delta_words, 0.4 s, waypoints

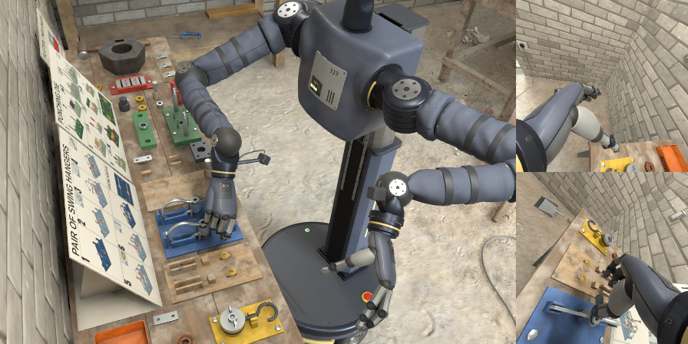R -67 942 778, -25 96 -8, 20 -3 -98, 23, tips 16 20 107, 17 72 108, 6 44 74, -10 41 66, -22 39 59. L 182 778 489, -73 61 -31, -49 -15 86, 96, tips 15 12 123, 21 -106 124, 4 -106 125, -13 -107 122, -28 -104 102. Base. Camera 1025, 2 69 72, 100 -3 0

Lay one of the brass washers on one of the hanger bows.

R right 5 down 35 near 17 tipaway 2 cw 4 tipright 9 close 5t501503499i500495500m500500501r500499500l500500500 L right 0 B500500500
